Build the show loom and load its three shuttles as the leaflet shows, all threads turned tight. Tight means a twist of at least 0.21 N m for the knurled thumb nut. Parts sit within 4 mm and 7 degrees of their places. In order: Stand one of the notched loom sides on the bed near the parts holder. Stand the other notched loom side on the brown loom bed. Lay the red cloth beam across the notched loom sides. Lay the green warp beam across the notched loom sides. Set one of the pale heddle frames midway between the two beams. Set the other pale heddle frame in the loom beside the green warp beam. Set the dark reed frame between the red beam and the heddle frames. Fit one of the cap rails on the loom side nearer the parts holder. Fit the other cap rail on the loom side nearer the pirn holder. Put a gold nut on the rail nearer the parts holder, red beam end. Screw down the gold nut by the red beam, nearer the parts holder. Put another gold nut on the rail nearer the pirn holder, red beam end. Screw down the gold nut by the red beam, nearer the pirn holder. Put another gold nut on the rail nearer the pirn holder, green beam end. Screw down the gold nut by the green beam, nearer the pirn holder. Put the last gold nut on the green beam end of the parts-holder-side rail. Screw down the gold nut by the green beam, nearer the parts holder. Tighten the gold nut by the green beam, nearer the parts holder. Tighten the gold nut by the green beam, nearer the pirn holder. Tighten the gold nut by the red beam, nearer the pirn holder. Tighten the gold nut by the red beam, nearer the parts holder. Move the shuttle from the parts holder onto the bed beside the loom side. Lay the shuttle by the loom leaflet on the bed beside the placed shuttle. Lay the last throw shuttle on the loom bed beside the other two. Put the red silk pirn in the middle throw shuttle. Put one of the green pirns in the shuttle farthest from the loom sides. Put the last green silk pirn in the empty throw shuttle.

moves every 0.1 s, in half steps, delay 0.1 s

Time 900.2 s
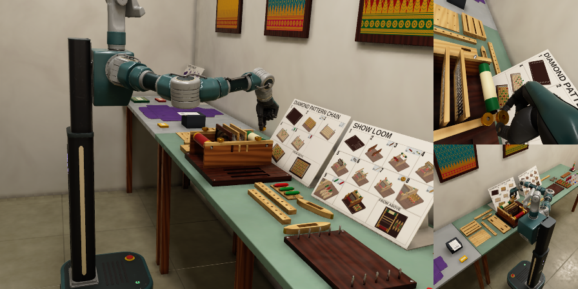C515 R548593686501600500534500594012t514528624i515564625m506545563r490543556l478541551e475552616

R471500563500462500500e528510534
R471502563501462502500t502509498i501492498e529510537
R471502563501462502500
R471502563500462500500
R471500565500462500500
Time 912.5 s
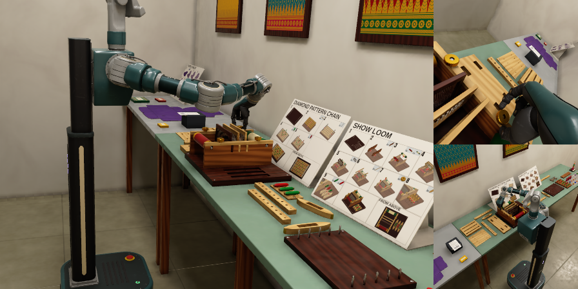C515 R529603731500600500443500582014t503527624i527566625m506545569r490542562l478540557e494561651

Rt502510499i499491498
Rt508511499i494489497
Rt509510499i494490497
Rt509506500i495493498
Rt510506499
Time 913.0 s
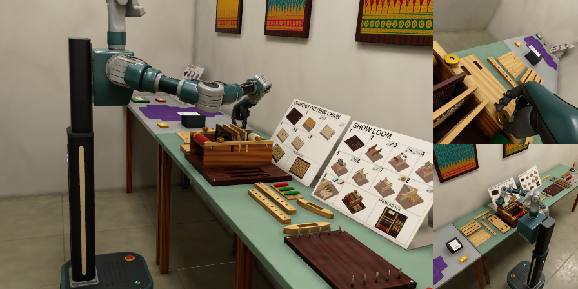C515 R529603731500600500443500582002t501535624i528558625m506545569r490542562l478540557e494561651

Rt511506498i495494497
R498500501t511506498i494494497
Rt512507498i493493497
Rt512508498i494492497
Rt511510497i494491497
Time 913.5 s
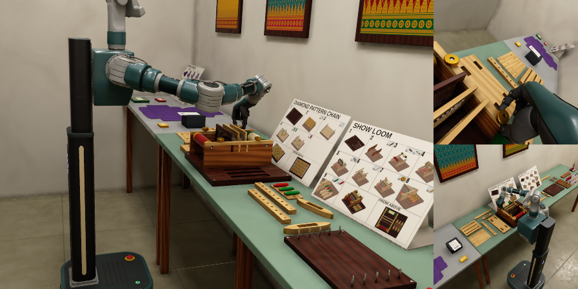C515 R529603731500600500443500582009t507530624i522562625m506545569r490542562l478540557e494561651

Rt510511497
Ri498490497
Rt502498499i498503499
Rt501495499i499505499
Rt499496500i501504500
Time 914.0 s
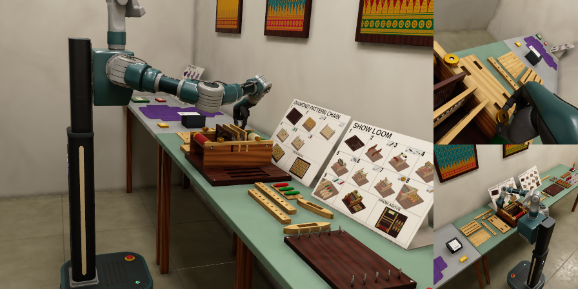C515 R529604731500600500443500582014t514527624i515566625m506545569r490542562l478540557e494561651

Rt494498500i507501500
Rt487503500i512497500
Rt485507500i514494500
Rt490509500i509493500
Rt499509500i502492500
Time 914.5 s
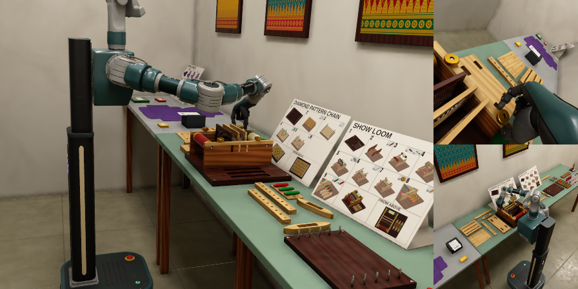C515 R529604731500600500443500582012t500528624i529564625m506545569r490542562l478540557e494561651

Rt506511499i496489498
Rt509511499i493488497
Rt510507499i495492497
Rt509506499i495493497
Rt510506499i495493497
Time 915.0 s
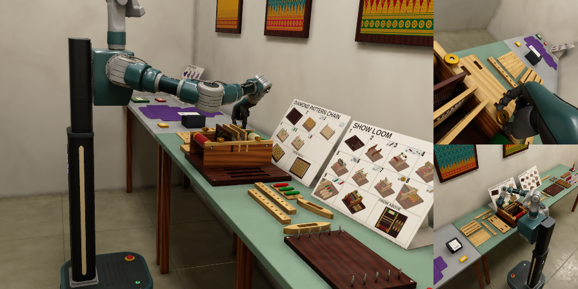C515 R529604731500600500443500582003t501534624i528559625m506545569r490542562l478540557e494561651

Rt511506499i494493497
Rt511507498i493493497
Rt512508497i493492496
Rt512509497i494491497
Rt511511497i496490497
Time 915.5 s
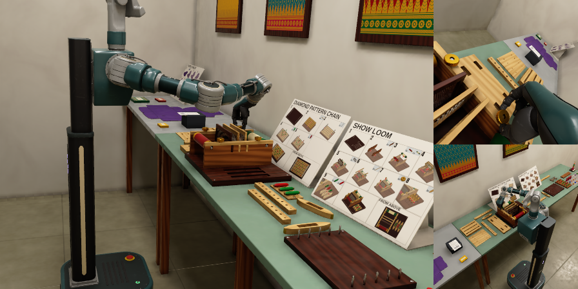C515 R529604731500600500443500582011t508529624i520564625m506545569r490542562l478540557e494561651

Ri497489497
Rt503499499i497501499
Rt502496499i499504499
hold
Rt496498500i505502500
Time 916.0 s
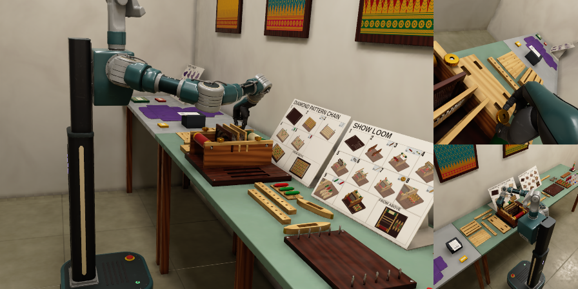C515 R529604731500600500443500582016t515525624i515568625m506545569r490542562l478540557e494561651

Rt489501500i510499500
Rt485505500i514495500
Rt487508500i512493500
Rt495509500i505492500
Rt503510500i498490499
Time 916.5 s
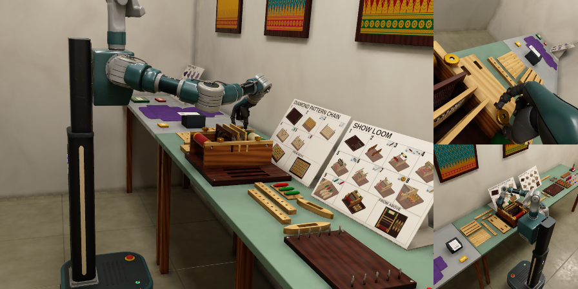C515 R529604731500600500443500582010t499530624i531563625m506545569r490542562l478540557e494561651

Rt509511499i494488497
Rt510507500i494491498
hold
Rt510506499i494492497
Rt510507498i494493496
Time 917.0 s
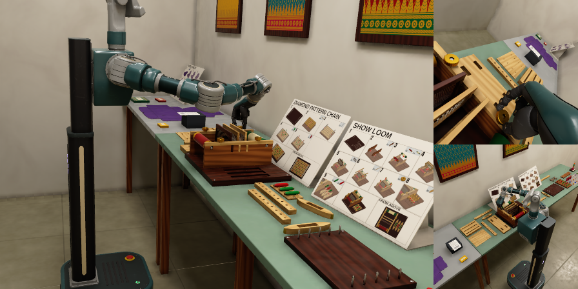C515 R529603731500600500443500582004t501533624i528559626m506545569r490542562l478540557e494561651

Rt512507498i494493496
Rt512508497i493492496
Rt512509497i493491497
Rt512510497i494490497
hold
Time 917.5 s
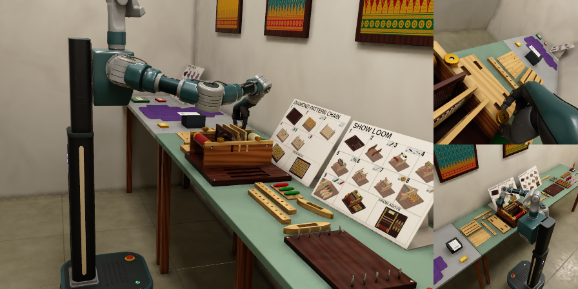C515 R529604731500600500443500582012t509528624i519565625m506545569r490542562l478540557e494561651

Rt504500500i497500500
Rt501497500i499502500
Rt501496499i500504499
Rt498497499i502503499
Rt492500500i508500500
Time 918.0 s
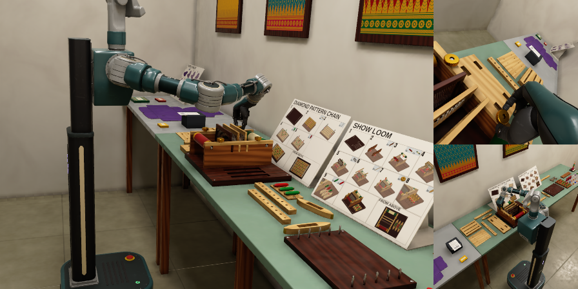C515 R529604731500600500443500582017t514525624i515568625m506545569r490542562l478540557e494561651

Rt486504500i513496500
Rt486507500i514493500
Rt492508500i508492500
Rt500509500i500491499
Rt507511499i495489497
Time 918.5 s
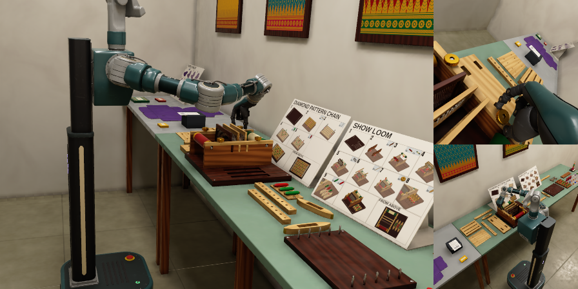C515 R529604731500600500443500582007t498531624i531561625m506545569r490542562l478540557e494561651

Rt509511499i493489497
Rt510507500i495493498
Ri495493498
Rt510506499i494493497
Rt511507498i494493497
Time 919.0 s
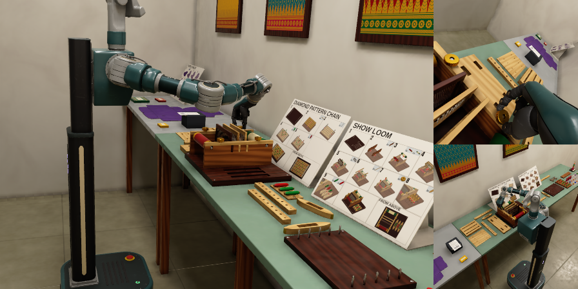C515 R529603731500600500443500582004t502533625i527559625m506545569r490542562l478540557e494561651

Rt511507497i493493496
Rt511508497i494492496
Rt511510497i495491497
Rt509511497i496490497
Rt508511497
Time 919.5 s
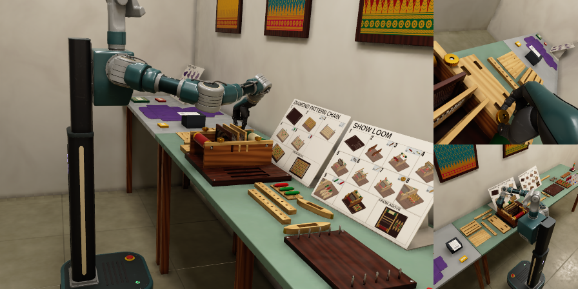C515 R529604731500600500443500582011t512529624i518564625m506545569r490542562l478540557e494561651

Rt502498500i497502500
Rt501495500i499505500
Rt499496500i501505500
Rt494498500i506502500
Rt488502500i511498500
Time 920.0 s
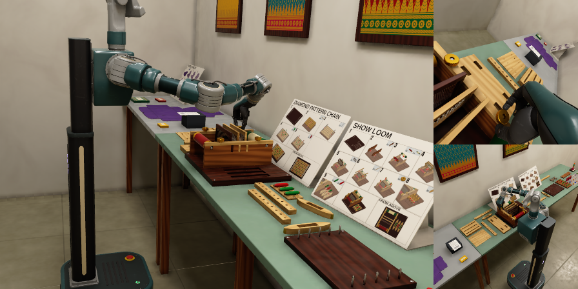C515 R529604731500600500443500582018t514524624i516569625m506545569r490542562l478540557e494561651

Rt485506500i514494500
Rt489508499i510492499
Rt497509499i504492499
Rt505510499i497490498
Rt509511499i494489498
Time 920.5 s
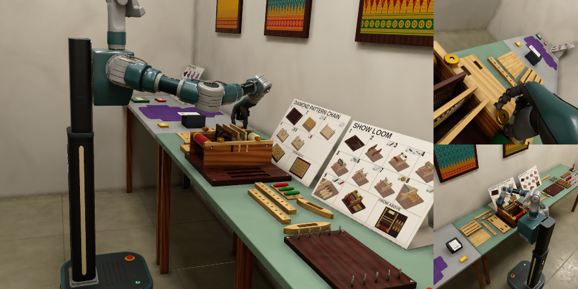C515 R529604731500600500443500582004t499533624i531560625m506545569r490542562l478540557e494561651

Rt509507500i494492498
Rt509506500
Rt510506499i495493497
Rt511506498i495494497
Rt511507498i494493497
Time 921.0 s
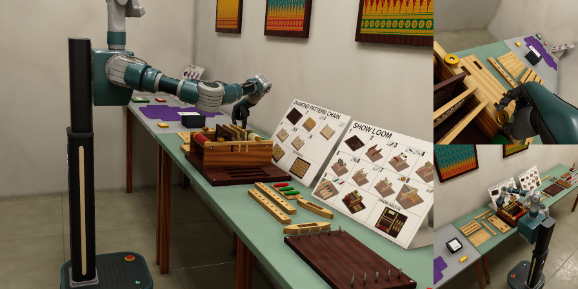C515 R529603731500600500443500582005t503533624i527559625m506545569r490542562l478540557e494561651

Rt511508497i493493496
Rt511509497i493492496
Rt511510497i495491497
Ri497490497
Rt504499500i498501500
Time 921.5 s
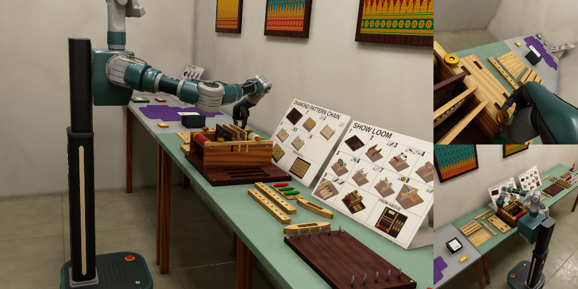C515 R529604731500600500443500582012t512528624i517564625m506545569r490542562l478540557e494561651

Rt502496500i499503500
Rt501496500i499504500
Rt497497500i503503500
R496500502t491500500i509500500
Rt486505500i514495500
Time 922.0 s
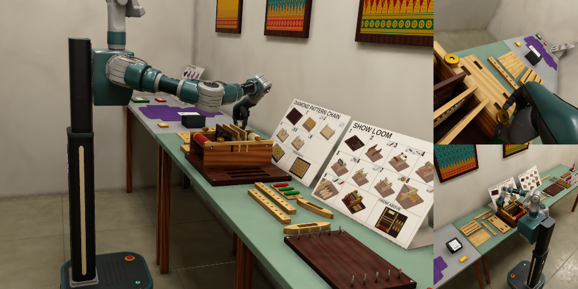C515 R529604731500600500443500582018t513524624i517569625m506545569r490542562l478540557e494561651

Rt486508500i513493500
Rt492509499i506492499
Rt502510499i499491498
Rt508511499i494489498
Rt509510499i494490498
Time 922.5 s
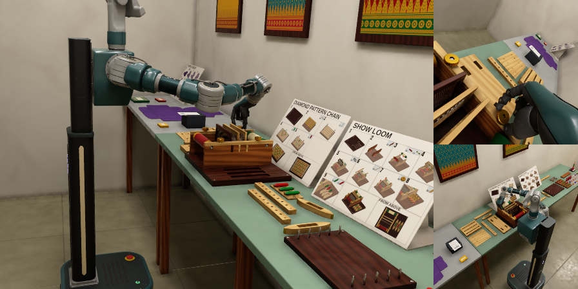C515 R529604731500600500443500582003t500534624i530558624m506545569r490542562l478540557e494561651

Rt510506500i495493498
Rt510506499i495493497
Rt511506499i495493497
Rt512507498i494493497
Rt512508498i493493497
